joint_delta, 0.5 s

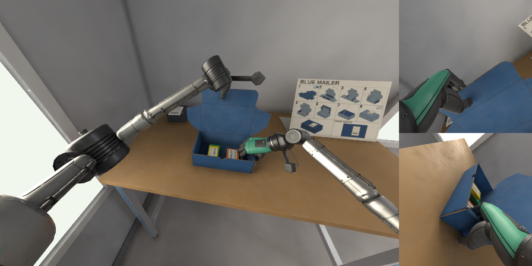R joints 49 37 -44 86 78 -63 -63, 571 -120 18, 32 2 -95, 9 99 5, 27, tips 15 25 125, 21 67 125, 4 68 125, -12 69 122, -27 71 109. L joints 78 19 -57 92 16 -78 54, 657 19 277, 49 -1 -87, -87 2 -49, 6, tips 15 -32 125, 21 -53 126, 4 -54 125, -12 -52 122, -28 -55 109. Torso joints 270. Base. Camera 129 16 477, 78 15 -61, 18 -98 -2

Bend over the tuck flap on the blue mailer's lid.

R499496492491493499498504t500500500i502509503r500500500l500501500 L500499500497499502500494t505463482i498519490m500508495r500503500l501501500 B500500500
